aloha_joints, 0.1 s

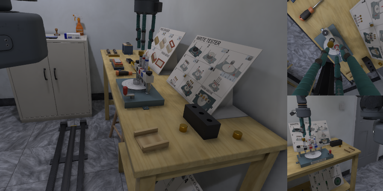R joints -37 42 51 68 -20 72 97, 650 46 217, 0 0 -100, 85 -53 0, 41. Torso joints 885. Base. Camera -30 -422 348, 76 50 -42, 58 -82 6
[-0.637, 0.739, 0.894, 1.183, -0.349, 1.255, 1.684, 0.32, 0.885, 0.000, 0.000, 0.000]

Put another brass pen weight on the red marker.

[-0.656, 0.867, 0.836, 1.314, -0.319, 1.174, 1.485, 0.32, 0.887, 0.000, 0.000, 0.000]
